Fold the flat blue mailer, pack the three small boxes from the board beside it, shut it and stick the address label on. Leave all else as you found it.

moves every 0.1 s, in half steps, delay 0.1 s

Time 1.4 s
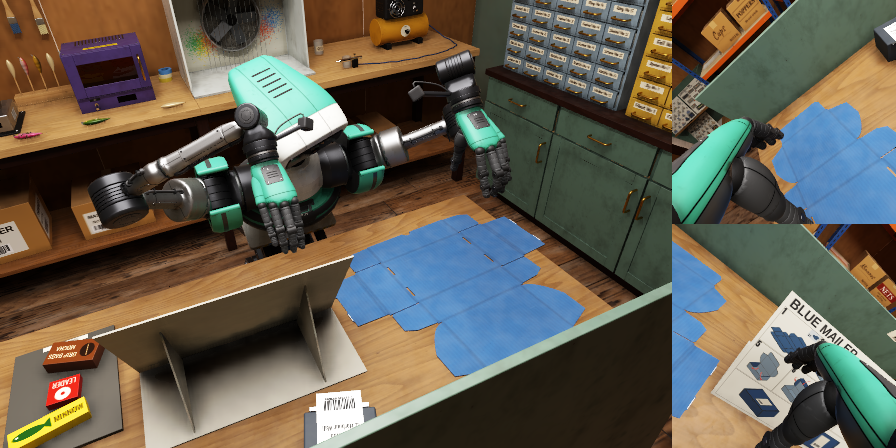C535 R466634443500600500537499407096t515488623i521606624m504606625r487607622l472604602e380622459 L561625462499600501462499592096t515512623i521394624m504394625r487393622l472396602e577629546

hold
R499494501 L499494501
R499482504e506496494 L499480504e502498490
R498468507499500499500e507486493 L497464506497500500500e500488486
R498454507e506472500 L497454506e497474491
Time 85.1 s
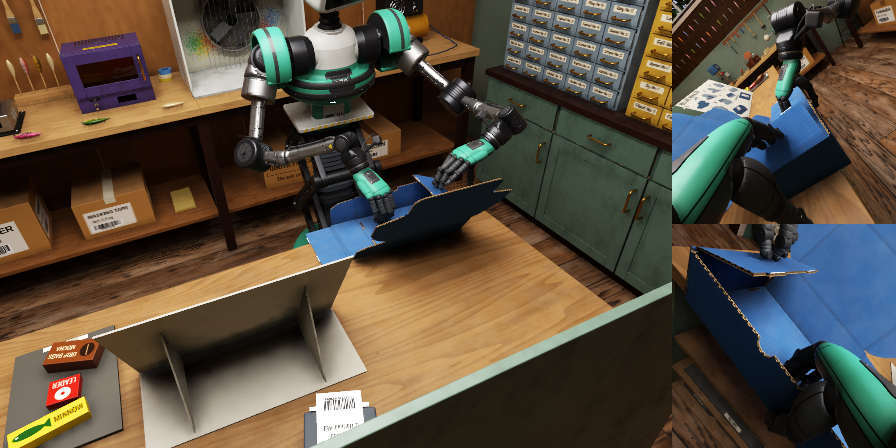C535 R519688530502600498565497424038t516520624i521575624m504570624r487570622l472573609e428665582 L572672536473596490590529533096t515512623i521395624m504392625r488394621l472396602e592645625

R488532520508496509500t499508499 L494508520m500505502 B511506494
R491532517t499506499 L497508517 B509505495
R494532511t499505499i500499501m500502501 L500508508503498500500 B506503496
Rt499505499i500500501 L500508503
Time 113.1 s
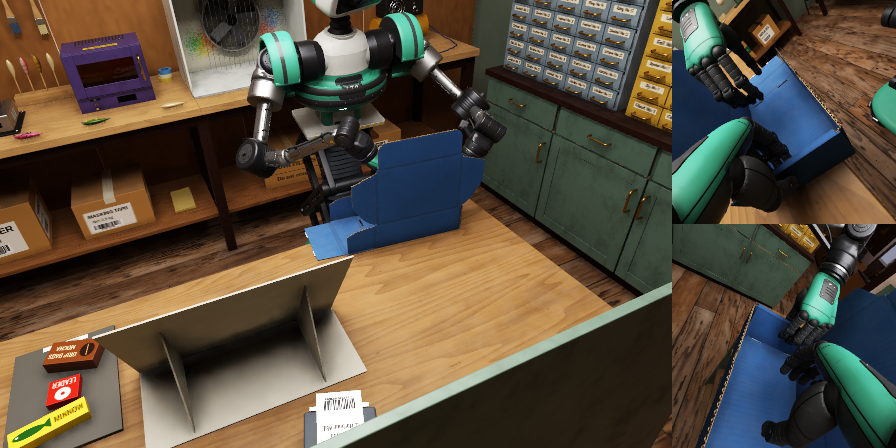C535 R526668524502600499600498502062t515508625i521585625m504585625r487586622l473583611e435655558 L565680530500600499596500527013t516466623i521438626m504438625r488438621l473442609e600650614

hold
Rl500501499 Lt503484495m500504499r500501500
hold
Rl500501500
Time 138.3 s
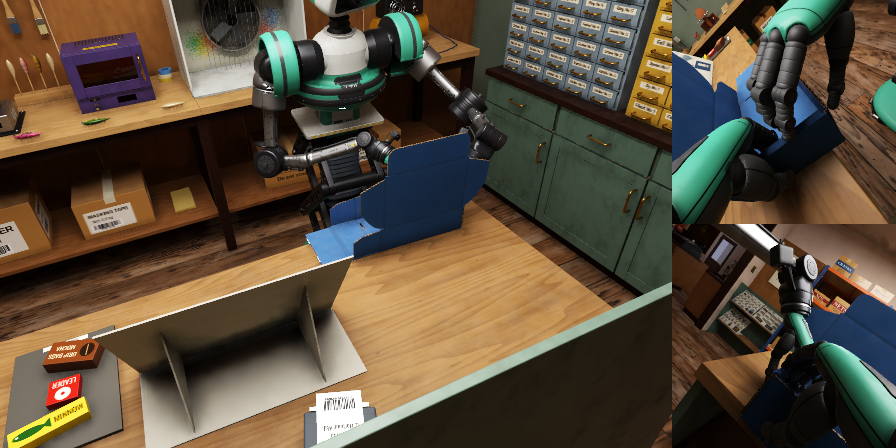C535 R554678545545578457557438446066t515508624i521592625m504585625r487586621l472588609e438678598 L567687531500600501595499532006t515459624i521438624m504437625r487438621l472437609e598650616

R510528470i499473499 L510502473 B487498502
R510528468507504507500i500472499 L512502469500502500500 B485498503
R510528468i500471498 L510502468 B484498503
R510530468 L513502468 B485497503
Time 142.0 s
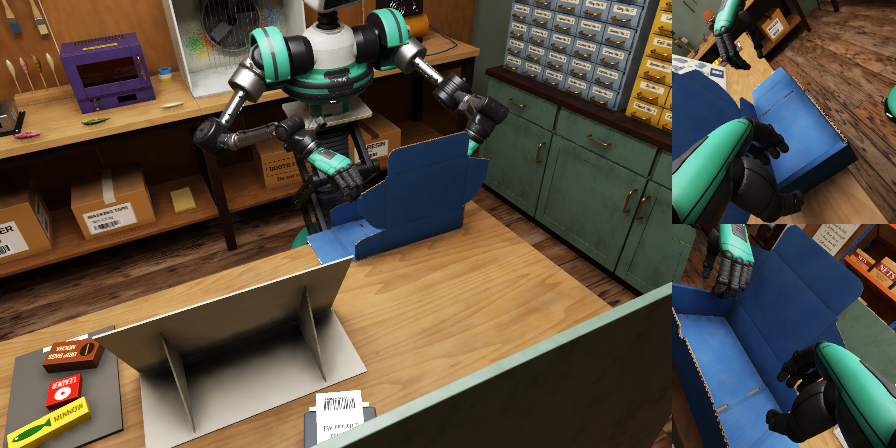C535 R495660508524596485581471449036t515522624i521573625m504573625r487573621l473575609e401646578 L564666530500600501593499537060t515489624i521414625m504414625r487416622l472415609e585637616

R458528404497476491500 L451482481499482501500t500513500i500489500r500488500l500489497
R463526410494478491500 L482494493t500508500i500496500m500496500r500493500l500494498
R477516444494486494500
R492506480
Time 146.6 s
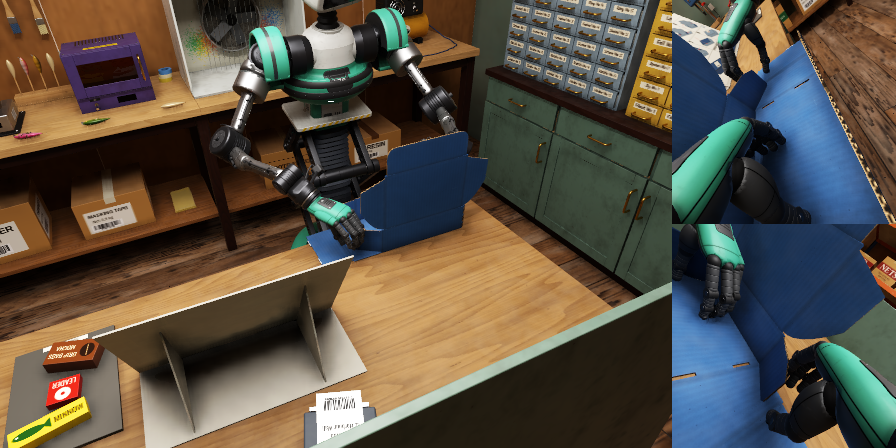C535 R498682495529594480578465448036t515522624i521572625m504573625r487573621l473575609e410654580 L547690521500600498583501555084t515504624i521404625m504406625r487403622l473404607e574647615

R542502543499520496500 Lm498492501
R547502535497520497500
R553504526497522497500i500500501 Lt501493502m498491502
R558504517497526497500
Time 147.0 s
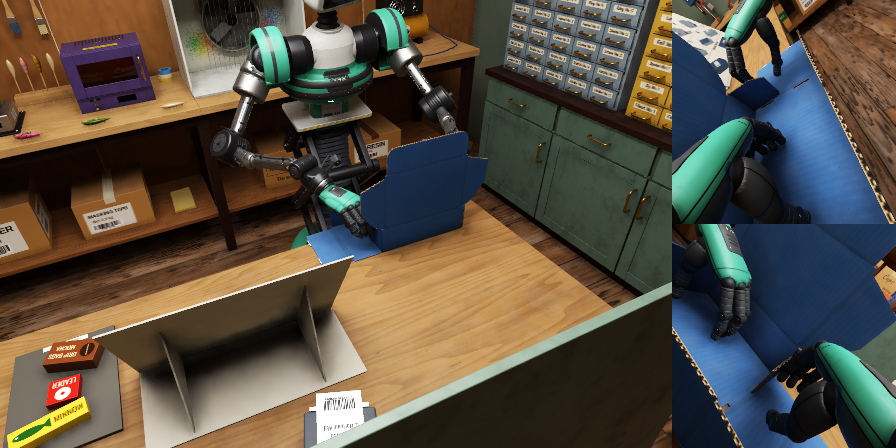C535 R506681505528592474568462437036t515522625i521572625m504573625r487573621l473575609e414661585 L547690522500600498583501555084t515503624i521404625m504405625r487403622l473404607e574647615

R558506505499530499500
R552506497499530499500 Lt501493501
R544506491499530501500 L501534501t500496500i500502500m500498500
R540508487499532501500i500501499 Lt500492501i500505501m500501500
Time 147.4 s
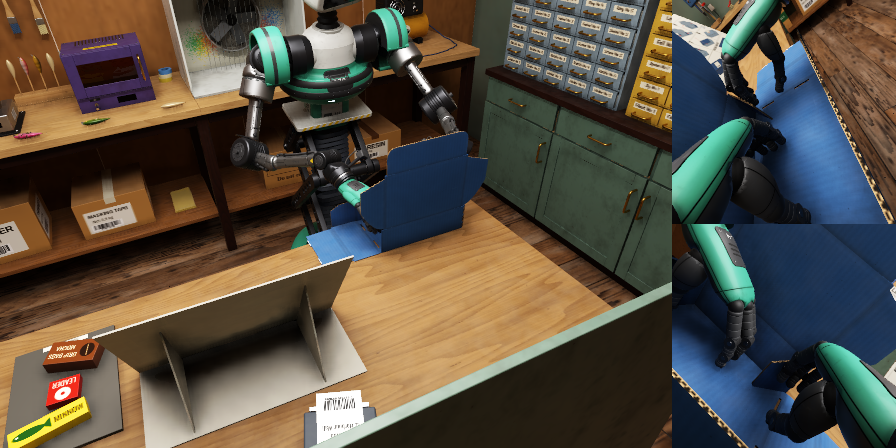C535 R516682506525591468555459427036t515521625i521572626m504573625r487573621l473575609e425667589 L547690522500600498583501555083t515502625i521404625m504405626r487403622l473404607e574647615

R537508484497530500500 Lt501486501i500508501m500503499
R524508488497520500500 Lt501487501i500505500m500502500
Lt500490501i500503500m500501500
R503504494 Lt500492501i500502500m500500501
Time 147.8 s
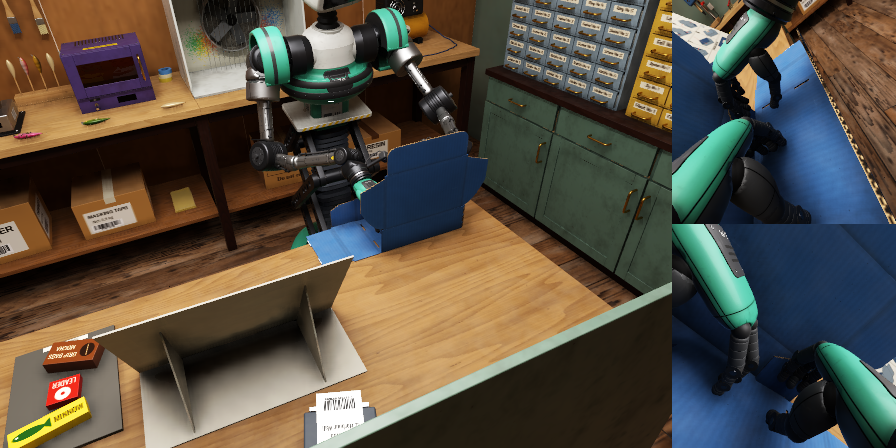C535 R522682504518590462538457418035t515521625i521573625m504571625r487573621l473575609e438671592 L547690521500600499583501555083t515504624i521406625m504406624r487403622l473404607e574647615

Rm500503501 Lt500493501i500501501
Lt500494501i500500501m500499501
L504534501t500495501
Rm500503501 Lt500496501i500499500
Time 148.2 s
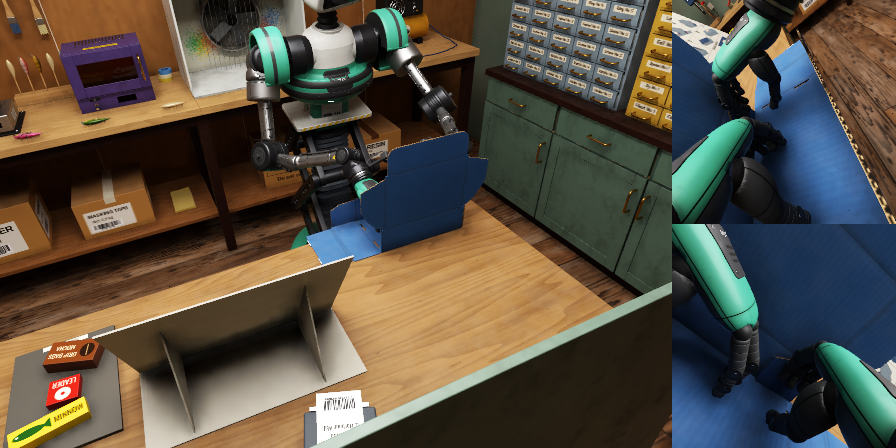C535 R522682504518590461538457418036t515521625i521573625m504571625r487573621l473575609e438671592 L547690521500600499583501556083t515504624i521406626m504406625r487403622l473404607e574647615

Rm500504500 Lt500497500
R501504496501498501500t500497500i500502500m500506500r500503500l500502500 Lt500496501
R489496503506494503500m500507500 Lt500495501i500500499
R474488511511488506500m500507501l500502500e462488484 Li500499500
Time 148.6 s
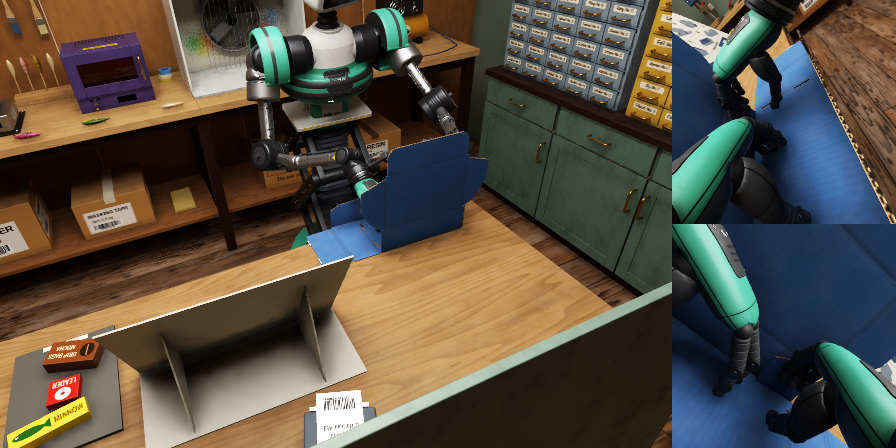C535 R521682505518591463540459418040t515520625i521574625m504575625r487575621l473577609e437671592 L547690521500600499583501555083t515504624i521407626m504406625r487403622l473404607e574647615

R466482516513484507500t500496500i500504500m500508500r500504500l500504500 Lt500496501
R467478518513482507500t500497500i500503500r500503500l500503500 Lt500497500i500499500
R464468518511482506500t500494500i500506501m500508500r500505500l500505500
R461454518511482506500t500497500i500503500m500502500r500503500l500502500 Lt500494501i499500500
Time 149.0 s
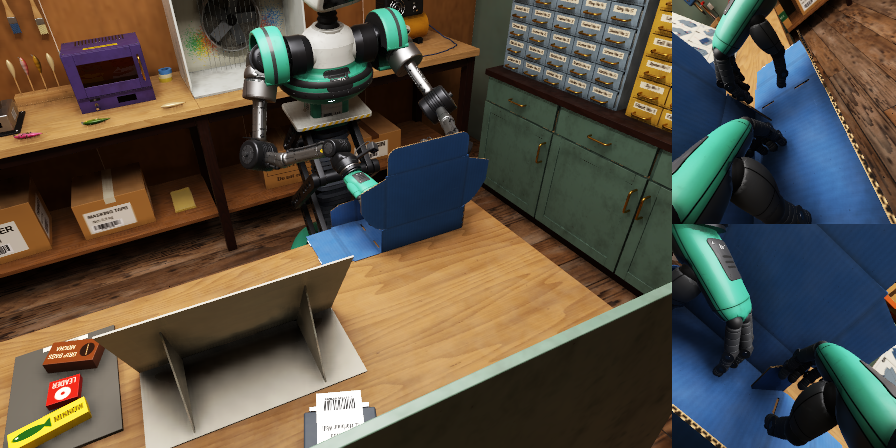C535 R515677509518594471550466420049t515516625i521577625m504582625r487578621l473580609e430669589 L547690521500600499583501555083t515504624i521406626m504406625r487403622l473404607e574647615

R460446516511482506500t500494500i500506500m500502500r500506500l500506500 L504534504t500495501
R459446518510480504500t500497500i500503500m500498500r500503500l500503500 Lt500496501i500499500
R457456519507480504500t500494500i500506500m500503500r500506500l501503500
R453468523507482504500t500497500i500502500m500501500r500502500l500502500
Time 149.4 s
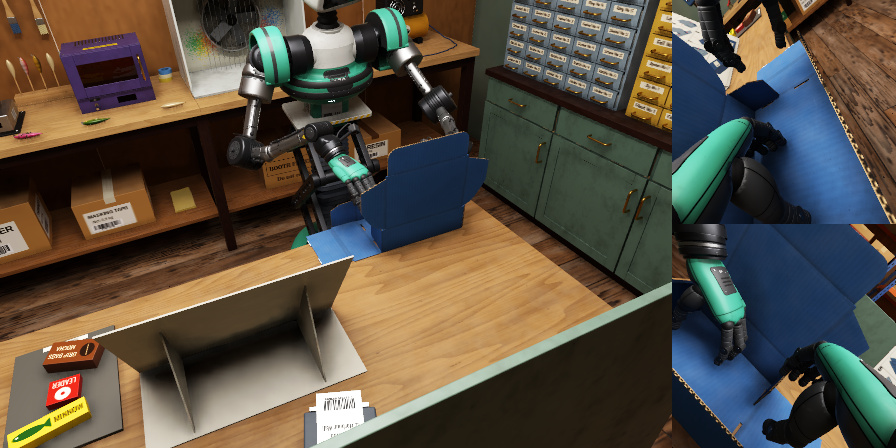C535 R505665515518596479562472427059t515510625i521584626m504584625r487584621l473586609e419663585 L547690521500600499583501555083t515504624i521406626m504406625r487403622l473404607e574647615

R447484526506482503500t500493500i500506500m500506500r500506500l500503500 Lt500497501i500499500
R441494529504482501500t500497500i500503500m500502500r500503500l499504500
R440502530504484501500t500493500i500507500m500506500r500507500l500506498 Lt500498500
R440502530504484501500t500497500i500503500m500503500r500503500l500504499 Lt500496500
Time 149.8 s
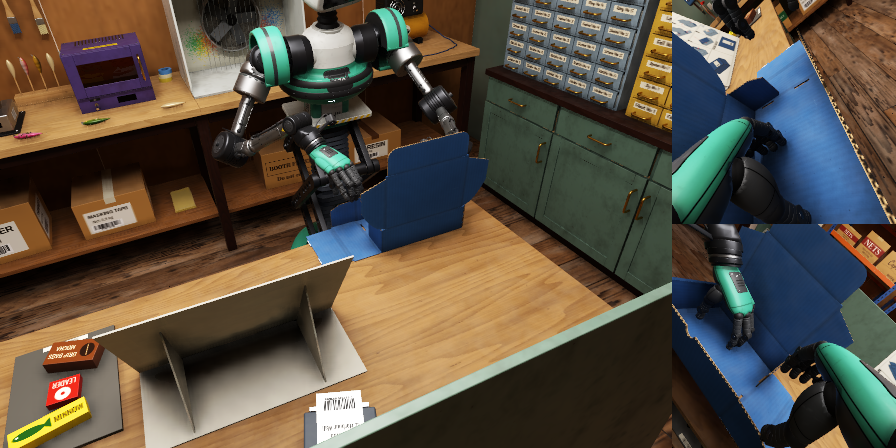C535 R494663522518597483571475435070t515504625i521589626m504589625r487590621l472590609e406660589 L547690521500600499583501555083t515504625i521406626m504406625r487403622l473404607e574647615

R443502530503482503500t500492500i500507500m500508500r500508500l500507497 Lt500494501i500501500
R441508531501482501500t500489500i500511500m500511500r500509500l500508497 Lt500495501i500499500
R440532541503478500500t500487498i500511499m500514500r500511500l500510495 Lt500496501
R443558550503476500500i500508498l499508496
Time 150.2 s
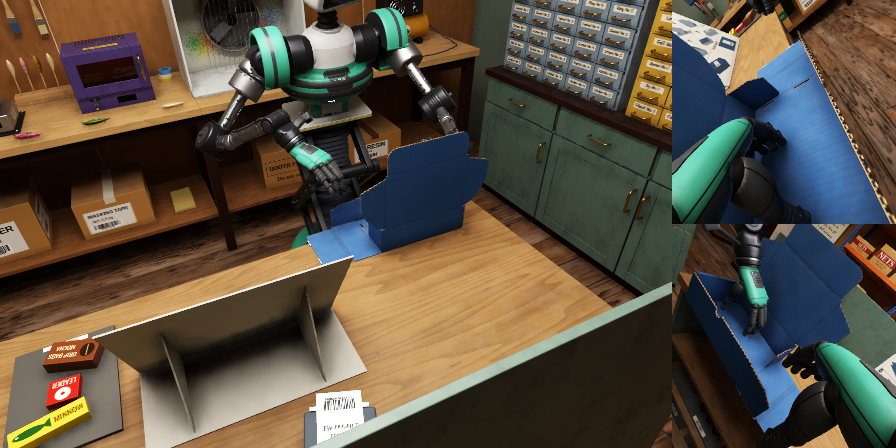C535 R481665530520597486580476445096t515492624i521603625m504602626r487601622l473599605e393656599 L547690521500600499583501555083t515504624i521406626m504406625r487403622l473404607e574647615

R457572539503480500500r500506500
R476574518501486501500 Lt500497500
R493574498
R503568486e514520512
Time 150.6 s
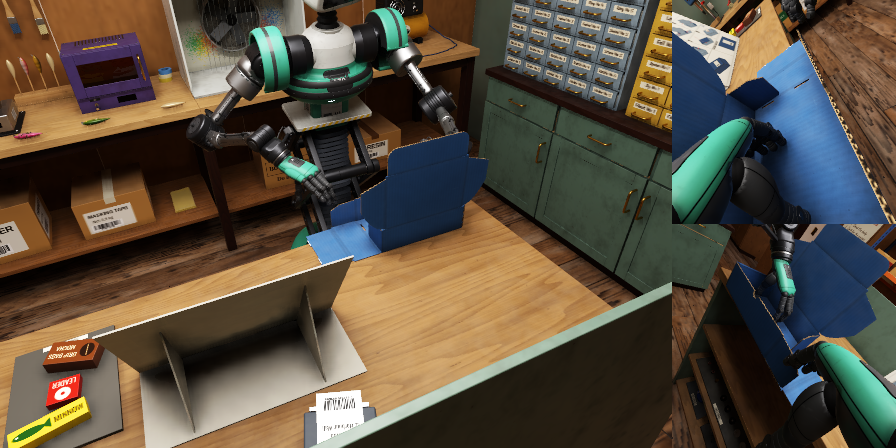C535 R475679535521597488585476454096t515488623i521602625m504607626r487607622l472605602e387655609 L547690521500600499583501556083t515504624i521406626m504406625r487403622l473404607e574647615

R504544487 Lt500498501m500499501
R503518492
Li500498500
Lt500498500
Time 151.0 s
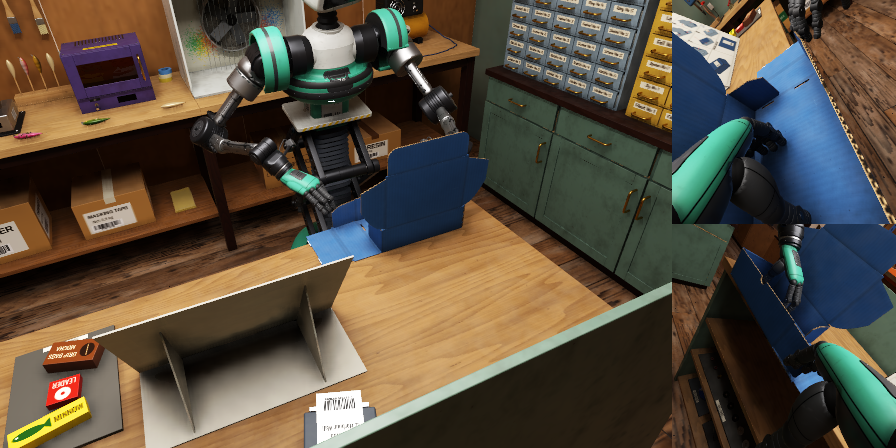C535 R475685534521597488585476454096t515488623i521602625m504607626r487607622l472605602e389658610 L547690521500600499583501556083t515504625i521406626m504406625r487403622l473404607e574647615

Lt500496501i500499500
Lt500493501i500501500m500500501
R503502494 Lt500494501
R504504493 Lt500493501
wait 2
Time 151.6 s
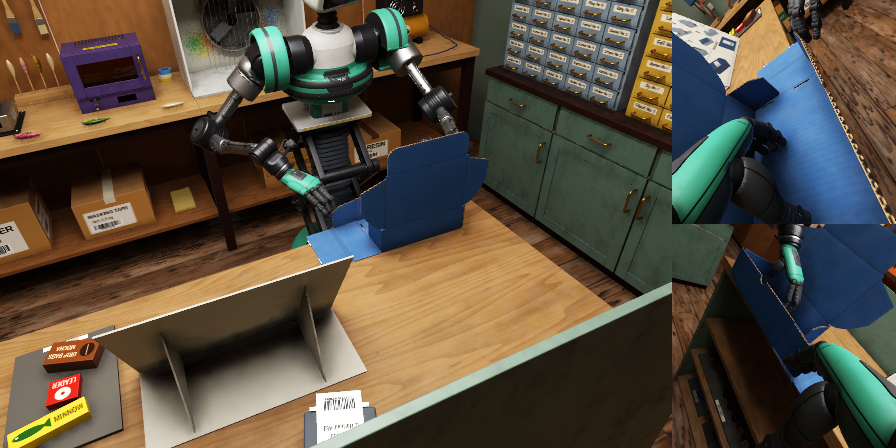C535 R476685534521597488585476454096t515488623i521602625m504607626r488607622l472605602e389658610 L547690521500600499583501555083t515504625i521406626m504406625r487403622l473404607e574647615

Lt500494501
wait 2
Rr501501500 Li499500500
Li500499500
hold
Lt500495501
Rr499500500
R503500486503498503500t501501501i500503499m500499500r499498500l500499501 Lt500494501i500501500
R506496466506492506500 Lt500493501
R511492448507488510500t501500500i500504499m501500500r500500499l501500500 Lt500492500
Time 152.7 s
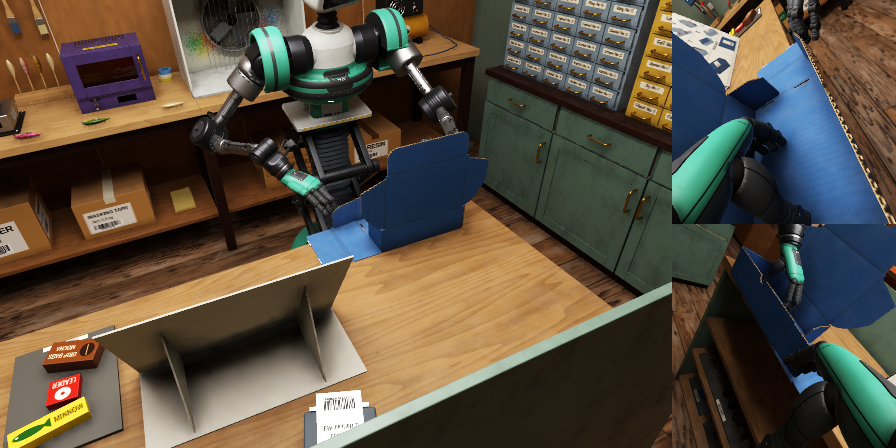C535 R476685533520598490586478454096t515488623i521602625m504606625r488606622l472604602e389658609 L547690521500600499583501556083t515504625i521406626m504406625r487403622l473404607e574647615

R518490444507484513500t500499500m500501500l500501499
R525488445507482516500m500501500r500502499 Lt500493501
R531488448505478514500r500501500 Lt500494501i500501500
R538490453505476514500 Lt500495501i500499500m500499501
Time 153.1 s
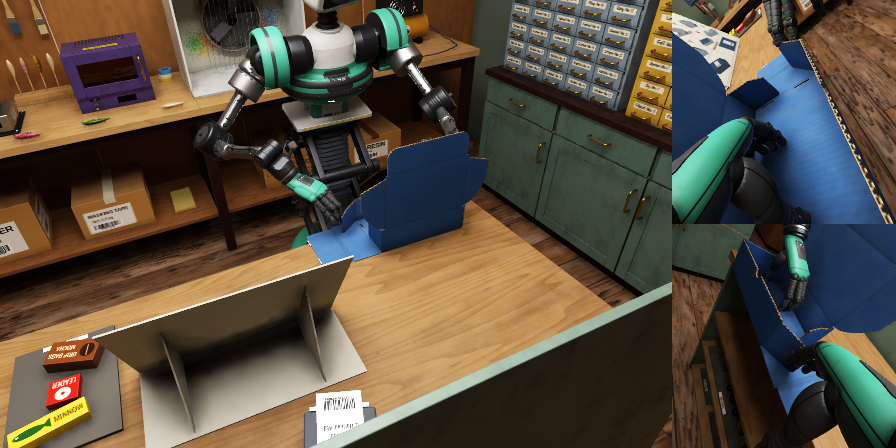C535 R479682522511599496593489464096t515487623i521606624m505606626r488606621l473602603e396656594 L547690521500600498583501556083t515504624i521406626m504406625r487403622l473404607e574647615

R546492461504472513500m499501499 Lt500496501
R550492471503468511500
R550496480503466509500m499502499 Lt500497501
R546498484501466507500
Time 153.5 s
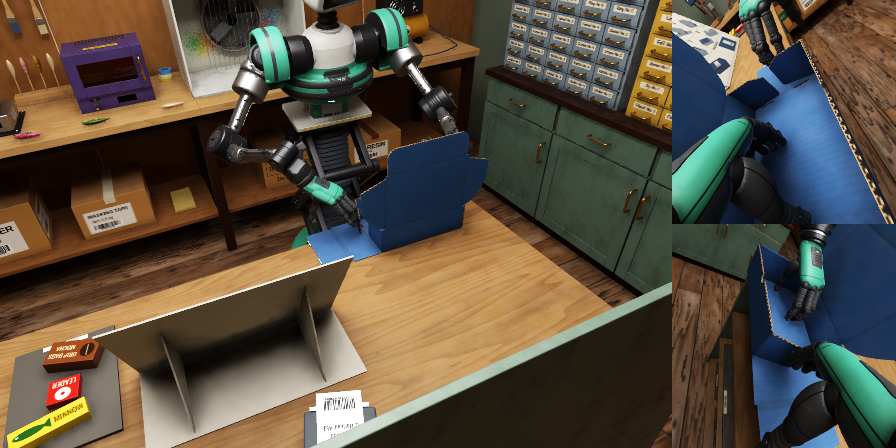C535 R488680516502600500599498485096t515487623i521606624m504605625r488607621l473602604e409654579 L547690521500600499583501556083t515504624i521406626m504406625r487403622l473404607e574647615

R543500489500464503500m500501500
R540500495500464500500 Lt500497500
R535502502500464500500
R532504508500466500500
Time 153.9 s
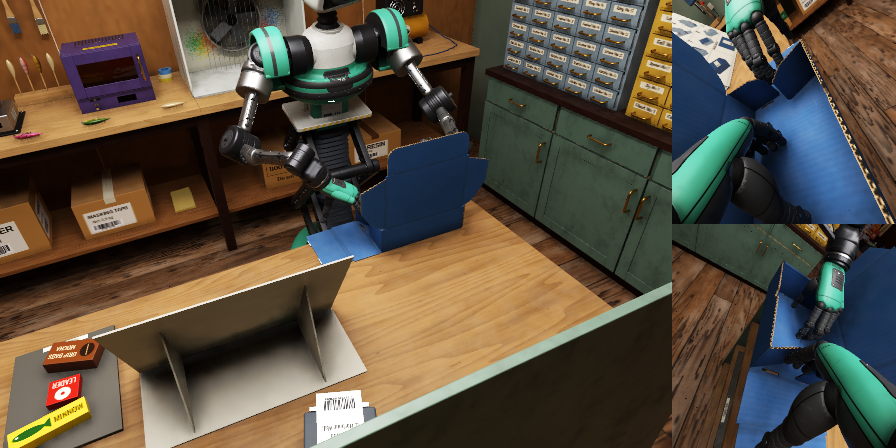C535 R497680515500600501599500514096t515488623i520605625m503607625r488607621l473602604e423650571 L547690521500600499583501555083t515504624i521406626m504406625r487403622l473404607e574647615

R527506513501470499500i501502499
R522506520501476499500
R515506524500484500500i501503499
R511504523500490500500
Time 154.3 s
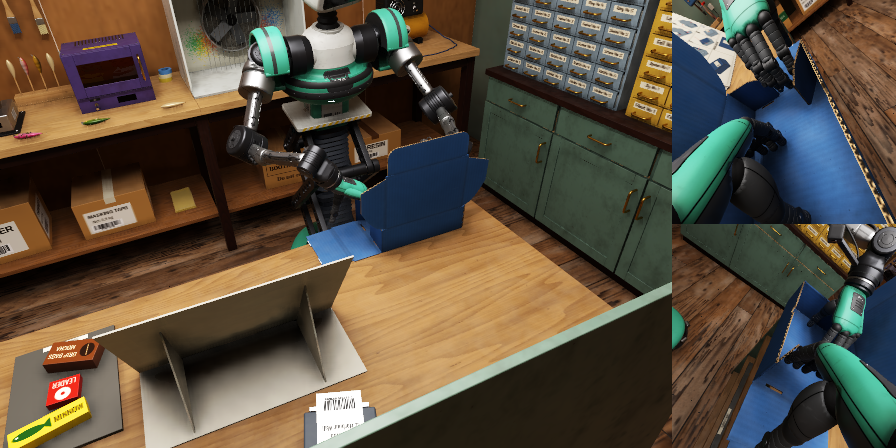C535 R501680519500600500595500530096t515488623i521605624m503607625r488607621l473602604e427649569 L547690521500600499583501555083t515504624i521406626m504406625r487403622l473404607e574647615

R505504511
hold
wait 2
Ri501500499
hold
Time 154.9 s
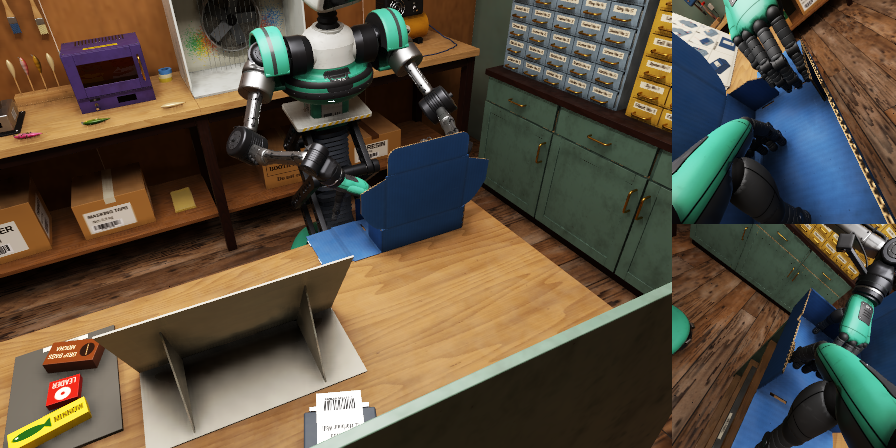C535 R502680522500600500594500533096t515488623i521607624m503607625r488607621l473602604e426650570 L547690521500600499583501555083t515504624i521406626m504406625r487403622l473404607e574647615

Ri501500500
Ri501497502 Li500498500
R496498493501502499500t500501500i501494502m501499500l499503499
R479486478501512496500
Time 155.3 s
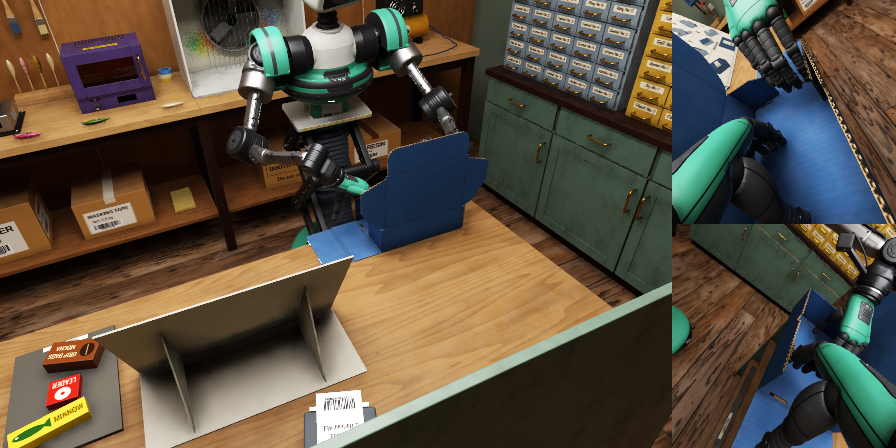C535 R502680522500600501594500533096t515488623i521605624m503607625r488607621l473602604e426650570 L547690521500600499583501555083t515504624i521406626m504406625r487403622l473404607e574647615

R467474468502524490500t500499500
R462466475502530487500t500499500i500499501
R466466488503530483500
R469464499503532480500i500501500
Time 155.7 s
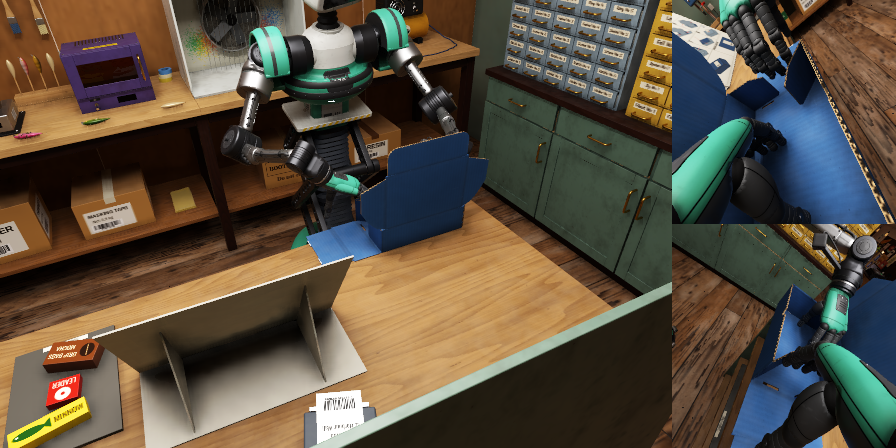C535 R495674518508600501598492517096t515487623i521600626m504606625r488607621l472604602e418651573 L547690521500600499583501555083t515504624i521406626m504406625r487403622l473404607e574647615

R469468508502532482500i500505498
R470478518502534482500i500506498
R473492526500534483500
R472506535497534483500
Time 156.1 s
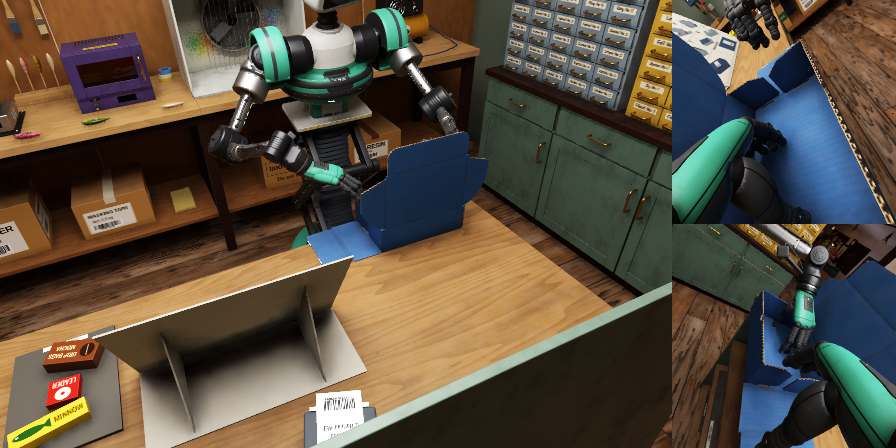C535 R490668520520598499598480496096t515488623i521601626m504606625r488607621l472604602e409654580 L547690521500600499583501555083t515504624i521406626m504406625r487403622l473404607e574647615

R472512541496534484500
R471516545497536486500
R474516545497534486500
R474516545497534486500
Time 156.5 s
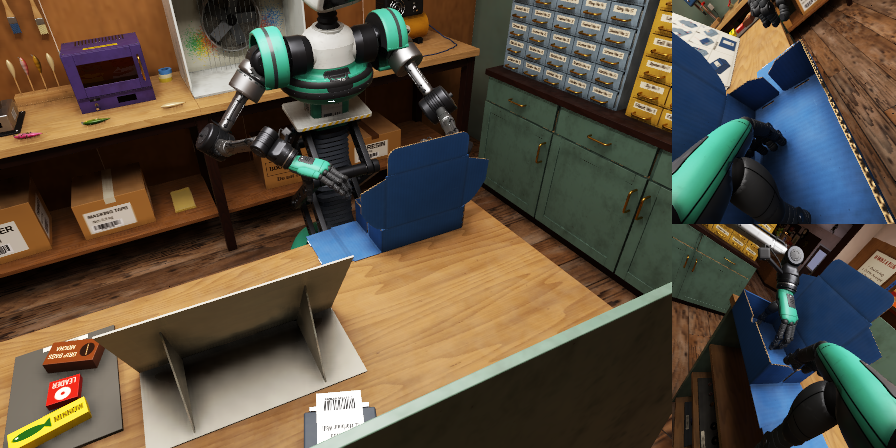C535 R483669530531594488589466470096t515488623i521603625m504606625r488607621l472604602e393658602 L547690521500600499583501555083t515504624i521406626m504406625r487403622l473404607e574647615

R478514538499530487500
R488510520499516493500
hold
hold
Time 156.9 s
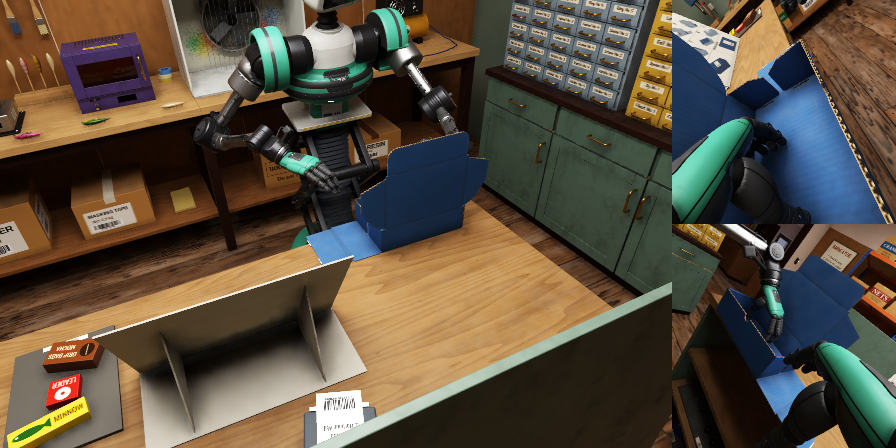C535 R480670537536591480580459457096t515488623i521603625m504606625r488607621l472604602e390660615 L547690521500600498583501556083t515504624i521406626m504405625r487403622l473404607e574647615

L503536503
hold
R499506496
R482532493499512496500
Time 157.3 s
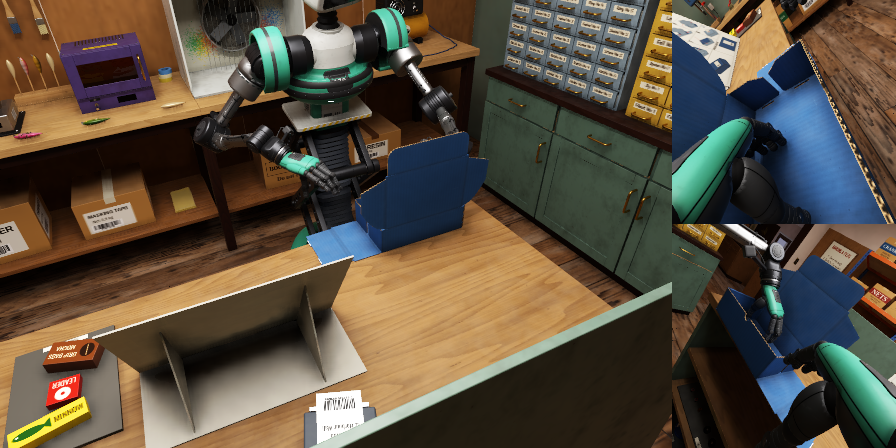C535 R480671536536591481581459457096t515488623i521603625m504606625r488607621l472604602e390660615 L547690521500600498583501556083t515504624i521406626m504406625r487403622l473404607e574647615

R456564489494524491500
R439584486492532489500e515520605
R435590485489534488500
R442592486490534490500
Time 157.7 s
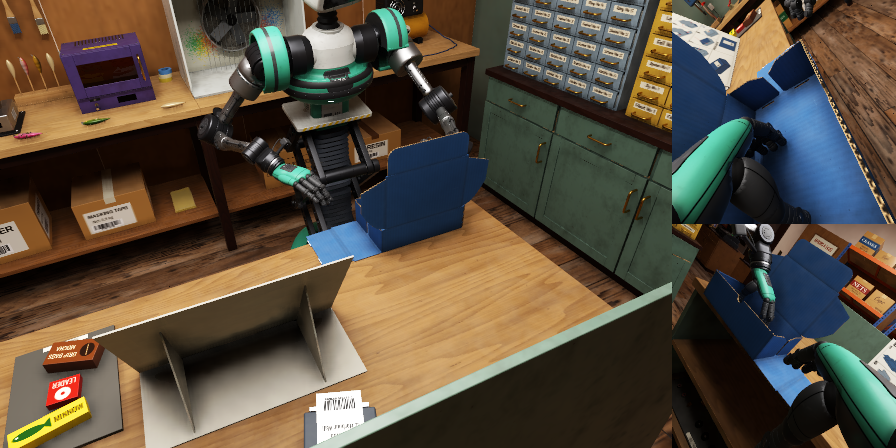C535 R470683534538588470569452446096t515488623i521604625m504606625r488607621l472604602e392663633 L547690521500600498583501556083t515504624i521406626m504406625r487403622l473404607e574647615

R456592489492532491500
R479590490494530494500
R502590490496528499500
R519576482496524499500
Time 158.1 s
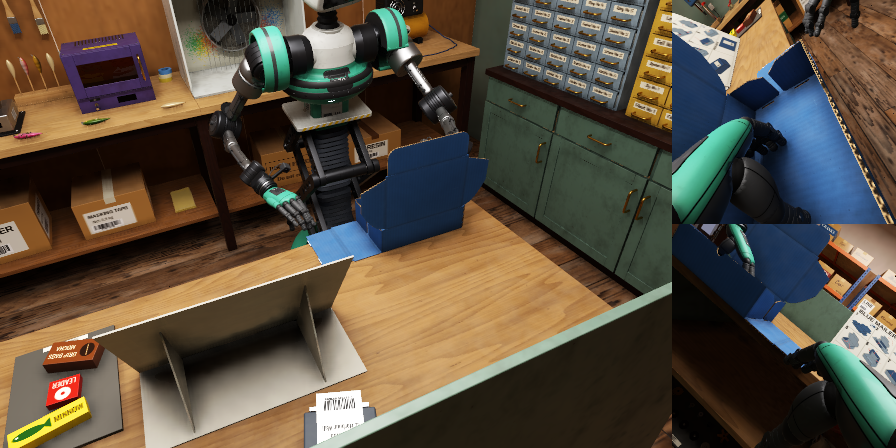C535 R462699532536583459554445436096t515488623i521604625m504606625r488607621l472604602e397665642 L547690521500600498583501556083t515504624i521406626m504406625r487403622l473404607e574647615

R526556472497520500500
R528534457500514500500
R528516445500508500500
R519504456500504500500
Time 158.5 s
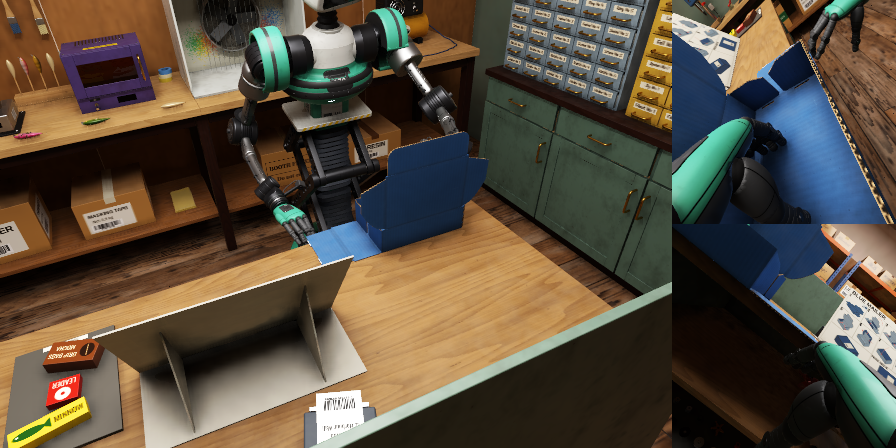C535 R467711525530582452543443430096t515488623i521604625m504606625r488607621l472604602e413674641 L547690521500600498583501556083t515504624i521406626m504406625r487403622l473404607e574647615

hold
R501502496
hold
R501502496
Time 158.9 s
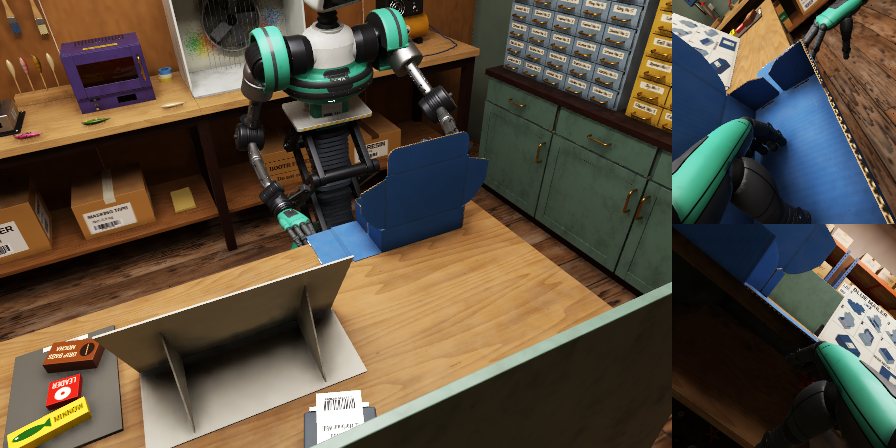C535 R468711522530582451543443430096t515488623i521604625m504606625r488607621l472604602e415675640 L547690521500600498583501556083t515504624i521406626m504406625r487403622l473404607e574647615

hold
R501494496
R500474494
R502454493e503502503
R503446494m499500500e499500501
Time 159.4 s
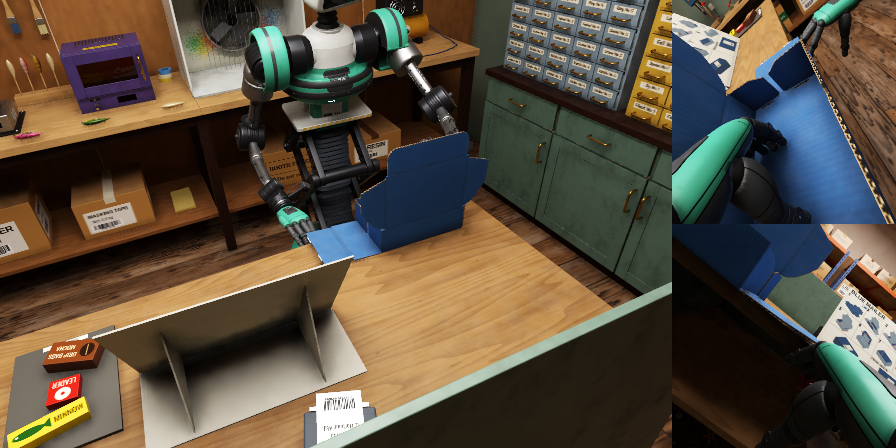C535 R468706522530582451543443430096t515488623i521604625m505606625r488607621l472604602e416675640 L547690521500600498583501556083t515504624i521406626m504406625r487403622l473404607e574647615

R503446492500496500500e490498493
R503446486500488500500m499501500e464490471
R503446480499478499500e436480448
R506446477497470497500e422470434
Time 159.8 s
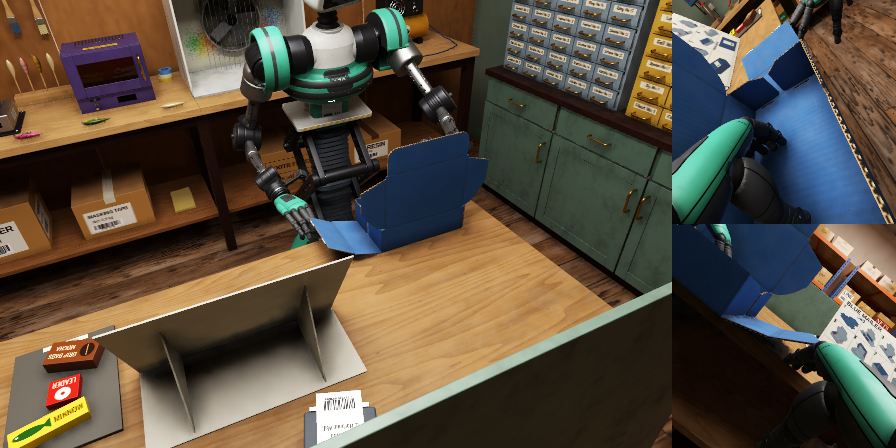C535 R469694520534582453548442434096t515488623i521604625m503606625r488607621l472604602e409673635 L547690521500600498583501556083t515504624i521406626m504406625r487403622l473404607e574647615

R509448478497466497500
R515452478499462496500m501501500
R520456481499460496500
R523460481499460496500
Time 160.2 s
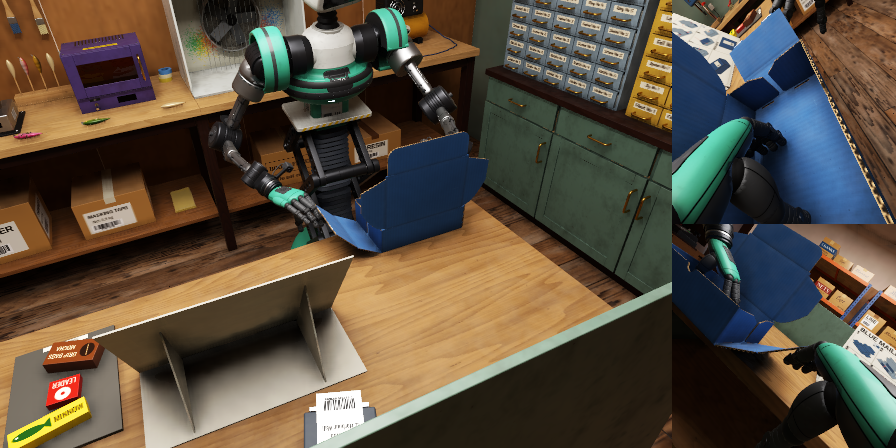C535 R471684517545580461560440448096t515488623i521604625m504606625r488607621l472604602e398667623 L547690521500600498583501556083t515504624i521406626m504406625r487403622l473404607e574647615

R527462482500460497500
R531464481501460499500
R537468481501460501500
R539470479503460506500i500504498
